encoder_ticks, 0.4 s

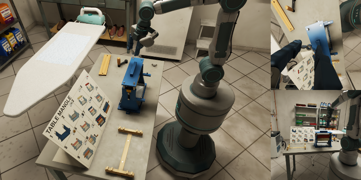R joints -6 -1 109 -1 61 -49, 476 47 312, 18 1 -98, -81 56 -14, 44. Torso joints 86. Base. Camera 320 943 919, 12 -70 -71, -98 -19 2
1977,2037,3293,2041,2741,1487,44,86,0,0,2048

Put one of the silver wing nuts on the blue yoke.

1850,2032,3278,2047,2772,1253,36,86,0,0,2048
